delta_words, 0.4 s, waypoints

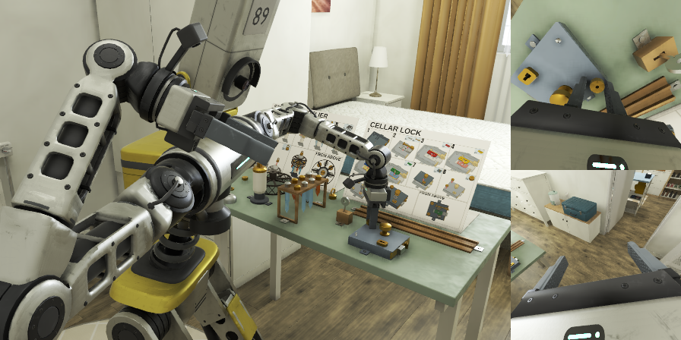R 11 161 514, 89 42 -17, -8 -22 -97, 110. L 355 611 1208, 0 100 0, 6 0 100, 34. Base. Camera 652, 0 34 94, 100 0 0

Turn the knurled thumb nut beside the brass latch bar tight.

R right 0 L right 0 ccw 52 B500500500
